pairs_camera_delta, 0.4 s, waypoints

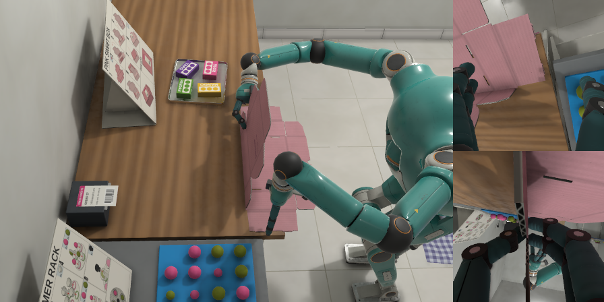R 70 -86 1735, -6 97 -25, 96 13 23, 0, tips 0 -9 143, 12 6 144, -12 5 143. L 142 163 1452, -4 54 84, -32 79 -52, 126, tips 0 75 145, 12 -74 146, -12 -74 147. Base. Camera 2094, 3 -67 -74

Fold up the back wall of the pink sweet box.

R: position x=-18 y=+1 z=-2 rotation rx=+0.4 ry=+12.9 rz=-7.4 grip=+1 thumb thumb_x=+0 thumb_y=+17 thumb_z=-9 index index_x=+0 index_y=-10 index_z=-5 middle middle_x=+0 middle_y=-12 middle_z=-6 | L: position x=-10 y=-49 z=+83 rotation rx=-4.0 ry=+0.2 rz=-0.1 grip=-1 thumb thumb_x=+0 thumb_y=+0 thumb_z=+0 index index_x=+0 index_y=+0 index_z=+0 middle middle_x=+0 middle_y=+0 middle_z=+0 | base forward=+0 left=+0 turn_left=+0.0
